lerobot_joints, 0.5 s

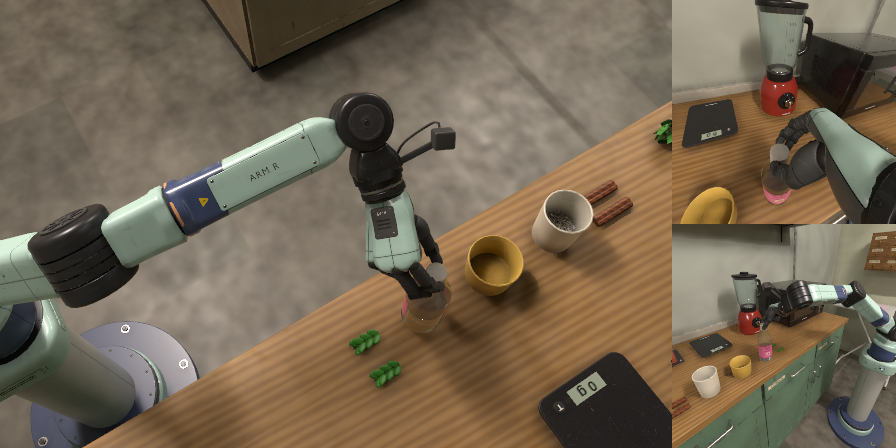R joints -142 -56 -124 40 -96 96 129, 652 -415 188, 37 -42 -83, -66 -75 9, 22, tips 17 27 124, 23 65 126, 6 63 125, -10 43 56, -22 42 51. Camera 371 -620 1019, 22 37 -90, 85 -53 0
{"j1.pos": -141.6, "j2.pos": -55.9, "j3.pos": -124.5, "j4.pos": 40.1, "j5.pos": -96.2, "j6.pos": 95.5, "j7.pos": 129.2, "grip.pos": 23, "thumb_x.pos": 16.6, "thumb_y.pos": 26.7, "thumb_z.pos": 123.9, "index_x.pos": 23.1, "index_y.pos": 64.9, "index_z.pos": 125.6, "middle_x.pos": 6.4, "middle_y.pos": 63.3, "middle_z.pos": 124.9, "ring_x.pos": -10.2, "ring_y.pos": 42.7, "ring_z.pos": 55.7, "little_x.pos": -22.2, "little_y.pos": 42.1, "little_z.pos": 51.0}

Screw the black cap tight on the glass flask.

{"j1.pos": -125.8, "j2.pos": -49.9, "j3.pos": -115.9, "j4.pos": 59.1, "j5.pos": -93.0, "j6.pos": 75.5, "j7.pos": 118.7, "grip.pos": 49, "thumb_x.pos": 15.6, "thumb_y.pos": 16.4, "thumb_z.pos": 123.9, "index_x.pos": 22.9, "index_y.pos": 77.7, "index_z.pos": 125.8, "middle_x.pos": 6.6, "middle_y.pos": 77.1, "middle_z.pos": 124.9, "ring_x.pos": -10.2, "ring_y.pos": 41.1, "ring_z.pos": 61.4, "little_x.pos": -21.7, "little_y.pos": 40.6, "little_z.pos": 55.1}
